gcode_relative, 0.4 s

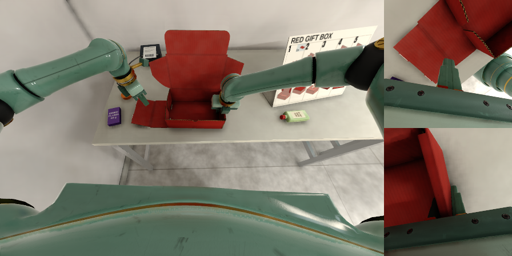R 520 -122 20, 25 2 -97, 1 -100 -1, 13. L 488 214 110, 1 -18 -98, -77 -62 11, 0. Base. Camera 137 2 535, 48 2 -88, 4 -100 0

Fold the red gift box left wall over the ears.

T1 G91 G1 X0.0 Y-0.1 Z0.7
T2 G91 G1 X6.5 Y60.5 Z-15.8 A-6.6 B4.5 C29.5 S0.0
